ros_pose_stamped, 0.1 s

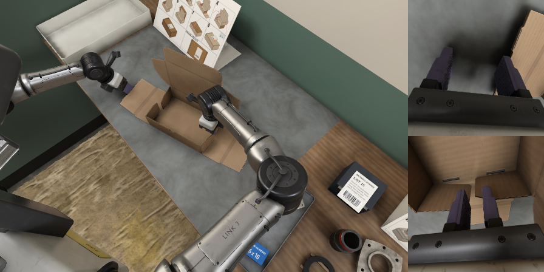R 577 -108 76, 2 0 -100, 100 -4 2, 21. L 591 324 25, 29 -17 -94, -1 -98 18, 64. Base. Camera 193 -299 878, 38 23 -90, 48 -88 -2
right_pose: {position: {x: 0.5772, y: -0.1077, z: 0.0759}, orientation: {x: 0.721, y: 0.693, z: 0.006, w: 0.008}}
right_gripper: {position: 0.0207}
left_pose: {position: {x: 0.5906, y: 0.3236, z: 0.0248}, orientation: {x: 0.985, y: 0.008, z: 0.144, w: 0.089}}
left_gripper: {position: 0.0635}
base: {forward: 0.0000, left: 0.0000, turn_left: 0.000}

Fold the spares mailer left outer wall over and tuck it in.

right_pose: {position: {x: 0.5728, y: -0.1082, z: 0.0648}, orientation: {x: 0.721, y: 0.693, z: 0.001, w: 0.001}}
right_gripper: {position: 0.0216}
left_pose: {position: {x: 0.5882, y: 0.3144, z: 0.0344}, orientation: {x: 0.976, y: 0.019, z: 0.141, w: 0.166}}
left_gripper: {position: 0.0650}
base: {forward: 0.0000, left: -0.0001, turn_left: 0.000}
